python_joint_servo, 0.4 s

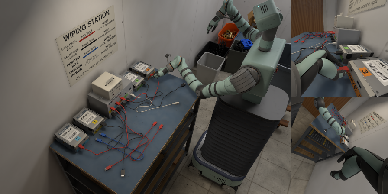R joints 32 59 10 117 130 -121 14, 420 -306 232, 16 -7 -98, 42 91 0, 19, tips 12 17 104, 12 61 105, 6 36 62. L joints 44 -4 -16 68 -14 -108 172, 627 153 47, 78 9 -63, 11 -99 -1, 4, tips 14 -28 104, 13 -51 105, 5 -38 52. Torso joints 288. Base. Camera -20 1256 1132, 38 -59 -71, -84 -54 0
right.servo_j([0.561, 1.024, 0.175, 2.039, 2.262, -2.108, 0.242])
right.gripper.move(0.019)
right.move_thumb(0.012, 0.017, 0.104)
right.move_index(0.012, 0.061, 0.105)
right.move_middle(0.006, 0.036, 0.062)
left.servo_j([0.766, -0.069, -0.288, 1.192, -0.246, -1.885, 2.997])
left.gripper.move(0.004)
left.move_thumb(0.014, -0.028, 0.104)
left.move_index(0.013, -0.051, 0.105)
left.move_middle(0.005, -0.038, 0.052)
torso.move(0.288)
base.move(0.000, 0.000, 0.000)

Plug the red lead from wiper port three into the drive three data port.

right.servo_j([0.558, 1.026, 0.178, 2.042, 2.263, -2.107, 0.243])
left.servo_j([0.754, -0.072, -0.290, 1.208, -0.250, -1.892, 2.996])
left.gripper.move(0.000)
left.move_thumb(0.015, -0.034, 0.102)
left.move_index(0.014, -0.044, 0.102)
left.move_middle(0.005, -0.037, 0.053)
